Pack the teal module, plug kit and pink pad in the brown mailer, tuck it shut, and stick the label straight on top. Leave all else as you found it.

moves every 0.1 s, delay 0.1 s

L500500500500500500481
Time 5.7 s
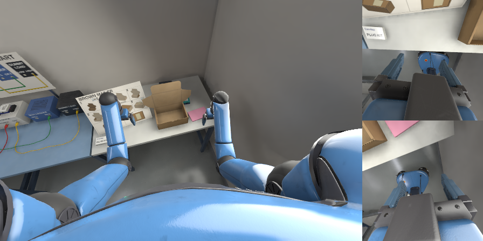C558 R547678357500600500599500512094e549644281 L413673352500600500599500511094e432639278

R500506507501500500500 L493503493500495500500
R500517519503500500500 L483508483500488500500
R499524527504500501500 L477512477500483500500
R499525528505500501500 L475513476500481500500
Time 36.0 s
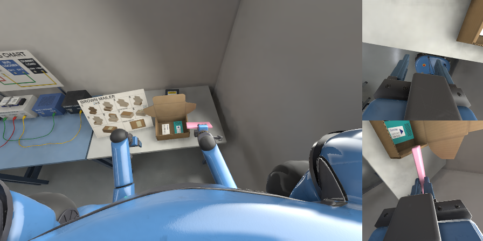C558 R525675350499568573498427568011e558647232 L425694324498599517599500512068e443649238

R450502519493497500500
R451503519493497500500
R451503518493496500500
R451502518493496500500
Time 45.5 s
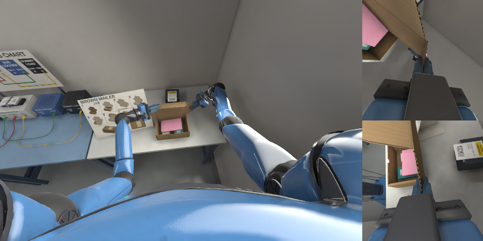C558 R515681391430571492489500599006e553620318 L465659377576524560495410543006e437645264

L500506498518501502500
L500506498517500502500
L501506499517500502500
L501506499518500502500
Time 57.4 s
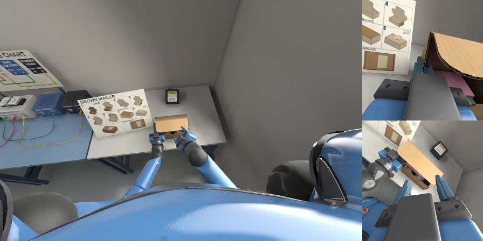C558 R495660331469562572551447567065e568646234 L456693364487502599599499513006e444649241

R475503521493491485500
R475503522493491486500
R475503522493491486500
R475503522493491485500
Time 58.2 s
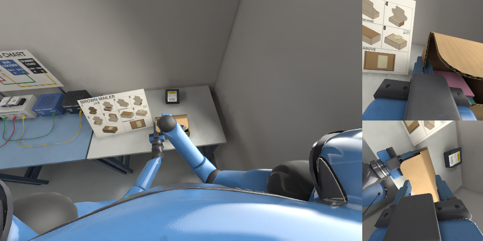C558 R473663350486585550506450587065e533646269 L456693364487502599599499513006e444649241

R483513515495494490500
R490518509497497494500
R496516503498499498500
R499513501
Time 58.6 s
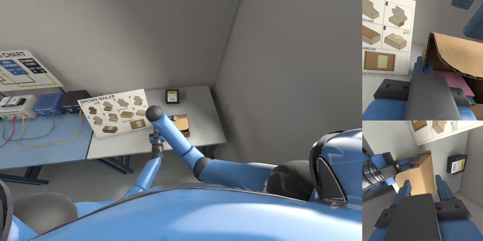C558 R466668356495591542490458590065e523641278 L456693364488502599599499512006e444649241

R501513500499500500500
R501512500 L500501500500500500519
hold
R500502500
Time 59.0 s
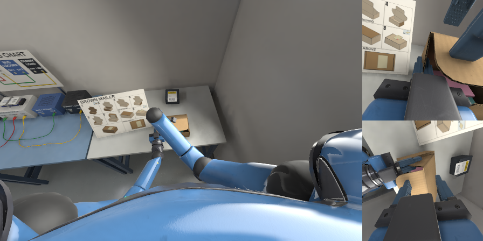C558 R465674357495591541490459591065e523641278 L456693364487501599599499513006e444649241

hold
hold
hold
L501499494499500499500
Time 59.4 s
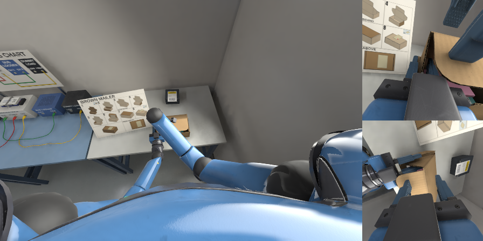C558 R465674357495591540490459591065e523641278 L456693364488501599599499512025e444649241

L503499477497500499500
L504500465493500499500
L504503464488499499500
L503503468484499498500
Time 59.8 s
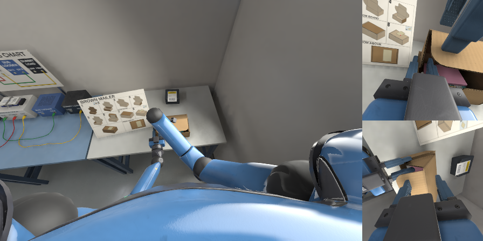C558 R465674356495592540490460591065e523641278 L457693356487507599599499513025e441649232

L502504471483500498500
L499504475483501498540
L490503484484501497540
L482502492486501497540
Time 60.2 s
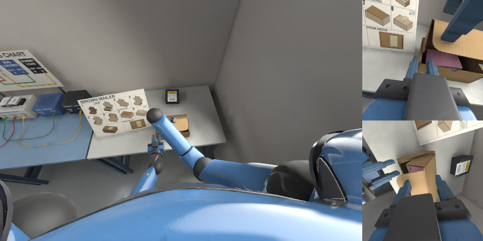C558 R465674357495591540490459591065e523641278 L457694342488534593599499513025e435647220

L477501498488501497540
L474500501489501497540
L473500503490501497540
L474500505490501497532
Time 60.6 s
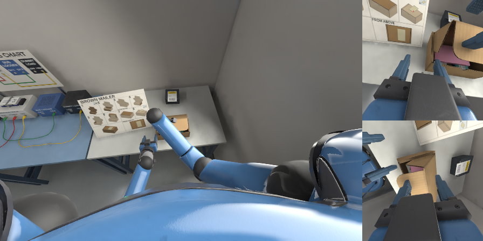C558 R465674357495591540490459591065e523641278 L446695341491550586599496512070e438646214

L474500509489503496500
L475501512489505496500
L487503522493510495500
L502506533496514494500
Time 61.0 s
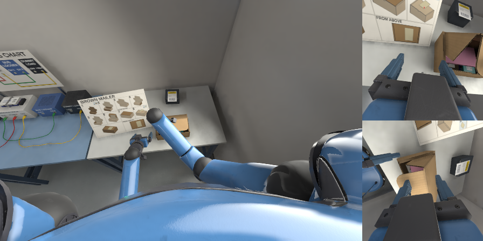C558 R465674357495591540490459591065e523641278 L435695346500563578599492507094e445647220

L509507538498516494500
L511506538499516494500
L510507532500513495500
L508509524500510496500
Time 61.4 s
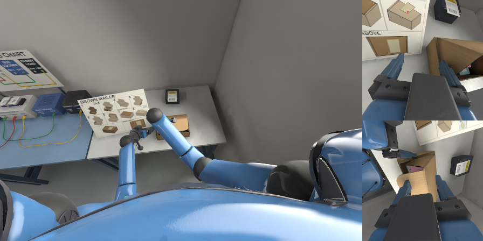C558 R465674356495591540490459591066e523641278 L439698362523564573597482484094e443649239

L505510513500506497500
L501511504
L500508499
hold
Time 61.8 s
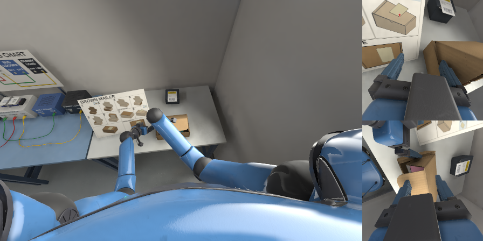C558 R465674357495591540490459591065e523641279 L441701368532562572595478477094e441649249

L500507498
hold
hold
hold
hold
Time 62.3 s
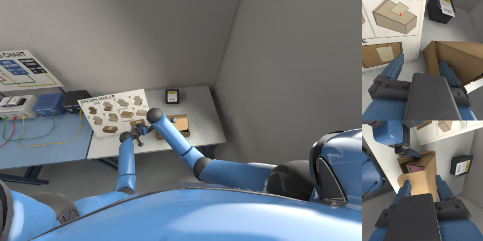C558 R465674357495591540490459591065e523641279 L441701368532561572595477477094e440649250

R500501502
hold
hold
R500510503498500500500
R499521506496500499500
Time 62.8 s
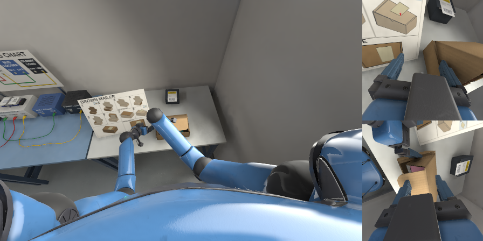C558 R465674357495591540490459591065e523641279 L441701368532561572595477478094e440649250

R499524509496500499500
R499523511496500500500
R499523509496500500500
R500524506496500499500
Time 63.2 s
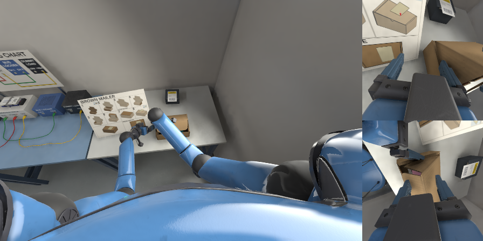C558 R465683360496594535490465593066e521639282 L440701368532561572595477478094e440649250

R500525501496500499500
R500525498495500499500
R500517498
R500508499498500500500
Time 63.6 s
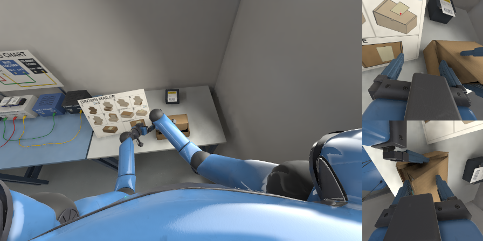C558 R465693361497596529489471595067e520638285 L440701368532561572595477478094e440649250

hold
hold
R502506493495500499500
R503510485492500499500
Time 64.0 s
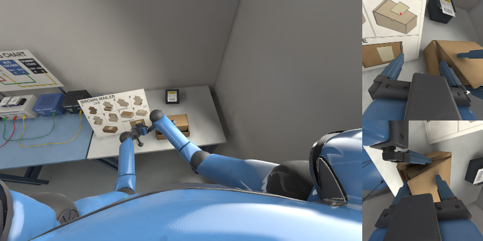C558 R465694360497596528489472595066e520638285 L440701368532561572595477478094e440649250

R503511481
R503510480499500500500
R502512484502499500500
R502514489502499500500
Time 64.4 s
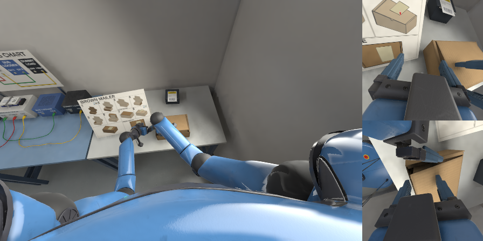C558 R466698353497597523489477597066e522639281 L441701367532562572595477477094e441649249

R501514492501500500500
R500513493 L500504499
R500508496 L498495499
R500501498 L494484498
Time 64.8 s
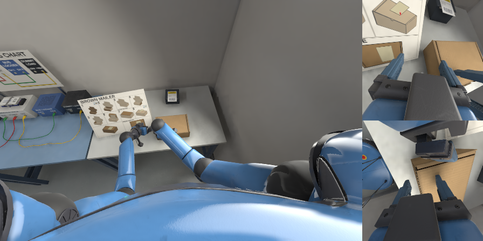C558 R466703350497596526489474596066e524641278 L440701368532562572595477477094e440649250

R501491498 L485475490
R501479499 L478473478
R499471500 L474473469
R499472499 L474475467
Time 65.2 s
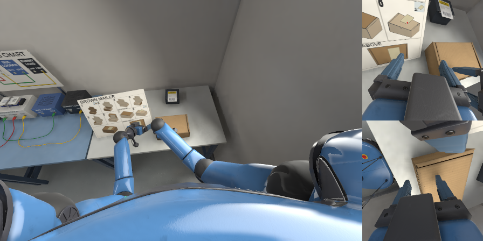C558 R467699349497597526489474596065e525642276 L435692362531563571595479477094e441649244

R500483499 L484485479
L495495494
hold
hold
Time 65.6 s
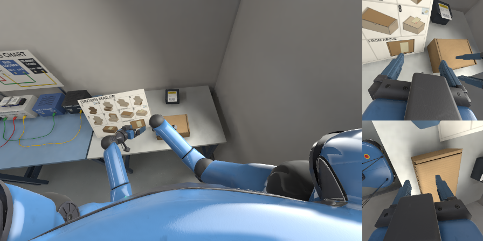C558 R467691349497597526489474596065e524642278 L428685354531563572595479477094e443649240

hold
L500500499
R500499498 L500500498
R500499498 L500500498
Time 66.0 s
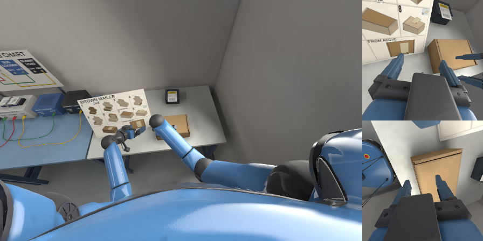C558 R467692349497597525489474596065e524641277 L427686354531563571595479477094e443649239

hold
hold
hold
B502500497
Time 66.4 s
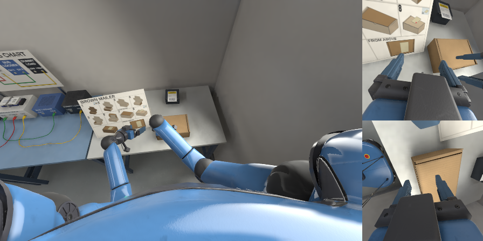C558 R466691349497597526489474596065e524642277 L427686353531563572595479477094e443649239

B508500490
B516499480
B524498471
B528497466
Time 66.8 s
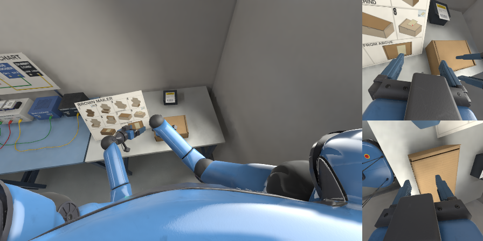C558 R467691349497596526489474596065e525642279 L428685354531562572595479477094e443649241

B529497465
B526498468
B520499475
B511499485
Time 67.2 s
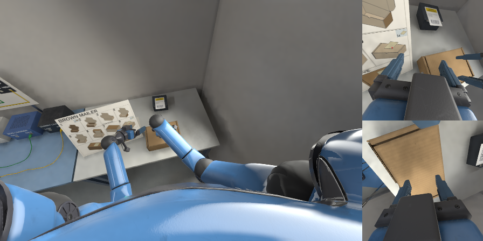C558 R466692348497597525489475596065e524641275 L427686352531563571595479478094e443649237

hold
hold
hold
hold
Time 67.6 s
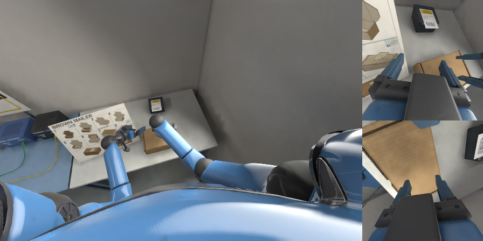C558 R466691349497597526489474596065e524642277 L427686353531563571595479477094e443649239

hold
R518502506498498500460 L505502508501503507460
R536502508497496500460 L509503512502505514460
R543501507498495500460 L511503513503506516460
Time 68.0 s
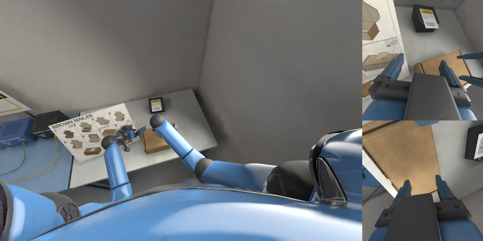C558 R470692349497597524488475596065e526642276 L428686354530564571595483476094e443649239

R543500506498495499500 L511502512504506516461
R543501507497495499500 L510502513503506517500
R541502509497495499460 L509503514503506517500
R541503509497495499460 L509503515503506516500
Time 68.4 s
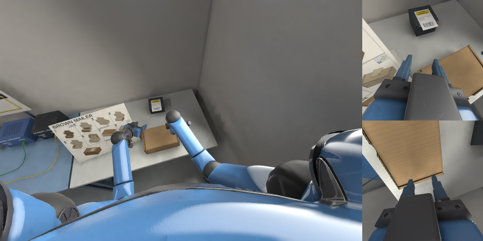C558 R488692353495598520480479596040e534645275 L432687361520566572594509467050e442649241

R538501508497496499500 L510503514503506516500
R525501505 L510503514503506516500
R508500501500499500500 L510502514503506516500
L510502513503506516500
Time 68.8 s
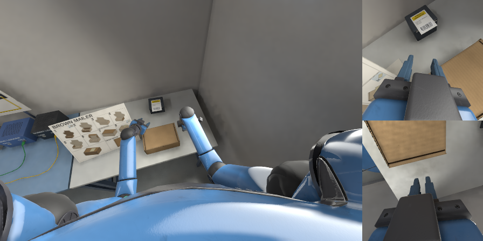C558 R503693356495599516475483595010e540646274 L437689367510567574585533459048e442649244

L510503513503506516500
L509503514503506516500
R500500500 L510502514503506516500
L511502514503506516500
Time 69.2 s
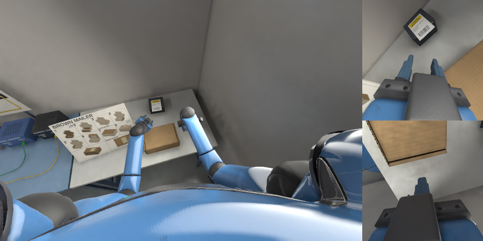C558 R504693356495599516474483595000e540646274 L441690373501564576570554454048e443649249

L511501514503506516500
L510501514503506516500
L510502514503506516500
L510501514503506516500
